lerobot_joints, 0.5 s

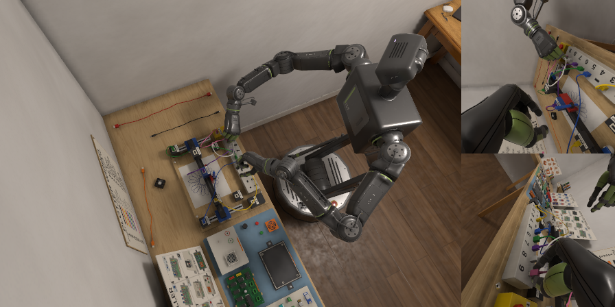R joints 55 29 -55 72 94 -56 -82, 595 -78 64, 40 21 -89, -11 98 18, 0, tips 12 39 123, 16 59 126, 7 45 63, -10 43 56, -22 42 51. L joints 72 45 -62 105 61 -58 -32, 586 143 230, 64 17 -75, -25 97 0, 8, tips 15 -30 125, 15 -64 125, 6 -43 74, -10 -40 66, -21 -39 59. Torso joints 458. Base. Camera 734 544 1424, -9 -37 -92, -98 17 3
{"right_j1.pos": 55.3, "right_j2.pos": 29.2, "right_j3.pos": -54.6, "right_j4.pos": 71.7, "right_j5.pos": 94.5, "right_j6.pos": -55.5, "right_j7.pos": -81.8, "right_grip.pos": 0, "right_thumb_x.pos": 11.7, "right_thumb_y.pos": 38.7, "right_thumb_z.pos": 123.3, "right_index_x.pos": 16.2, "right_index_y.pos": 59.3, "right_index_z.pos": 125.8, "right_middle_x.pos": 6.8, "right_middle_y.pos": 44.9, "right_middle_z.pos": 62.9, "right_ring_x.pos": -10.1, "right_ring_y.pos": 43.1, "right_ring_z.pos": 55.8, "right_little_x.pos": -21.8, "right_little_y.pos": 41.7, "right_little_z.pos": 51.2, "left_j1.pos": 71.8, "left_j2.pos": 45.2, "left_j3.pos": -61.5, "left_j4.pos": 104.9, "left_j5.pos": 61.2, "left_j6.pos": -57.9, "left_j7.pos": -32.1, "left_grip.pos": 9, "left_thumb_x.pos": 14.7, "left_thumb_y.pos": -30.3, "left_thumb_z.pos": 124.6, "left_index_x.pos": 15.2, "left_index_y.pos": -63.9, "left_index_z.pos": 125.4, "left_middle_x.pos": 6.1, "left_middle_y.pos": -43.2, "left_middle_z.pos": 73.9, "left_ring_x.pos": -9.9, "left_ring_y.pos": -40.2, "left_ring_z.pos": 66.0, "left_little_x.pos": -21.0, "left_little_y.pos": -38.8, "left_little_z.pos": 59.4, "t1.pos": 457.6, "forward.pos": 0.0, "left.pos": 0.0, "turn_left.pos": 0.0}

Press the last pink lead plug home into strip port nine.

{"right_j1.pos": 57.1, "right_j2.pos": 29.7, "right_j3.pos": -57.1, "right_j4.pos": 73.1, "right_j5.pos": 93.8, "right_j6.pos": -55.0, "right_j7.pos": -81.4, "right_grip.pos": 4, "right_thumb_x.pos": 11.3, "right_thumb_y.pos": 35.5, "right_thumb_z.pos": 123.6, "right_index_x.pos": 14.8, "right_index_y.pos": 63.3, "right_index_z.pos": 125.8, "right_middle_x.pos": 6.7, "right_middle_y.pos": 44.4, "right_middle_z.pos": 63.5, "right_ring_x.pos": -10.2, "right_ring_y.pos": 43.4, "right_ring_z.pos": 55.5, "right_little_x.pos": -21.4, "right_little_y.pos": 41.7, "right_little_z.pos": 51.2, "left_j1.pos": 71.8, "left_j2.pos": 45.3, "left_j3.pos": -61.5, "left_j4.pos": 105.2, "left_j5.pos": 61.2, "left_j6.pos": -58.1, "left_j7.pos": -31.9, "left_grip.pos": 8, "left_thumb_x.pos": 14.7, "left_thumb_y.pos": -30.4, "left_thumb_z.pos": 124.6, "left_index_x.pos": 15.0, "left_index_y.pos": -63.6, "left_index_z.pos": 125.4, "left_middle_x.pos": 6.0, "left_middle_y.pos": -43.3, "left_middle_z.pos": 74.2, "left_ring_x.pos": -10.0, "left_ring_y.pos": -39.8, "left_ring_z.pos": 66.0, "left_little_x.pos": -20.7, "left_little_y.pos": -38.8, "left_little_z.pos": 59.4, "t1.pos": 457.0, "forward.pos": 0.0, "left.pos": 0.0, "turn_left.pos": 0.0}
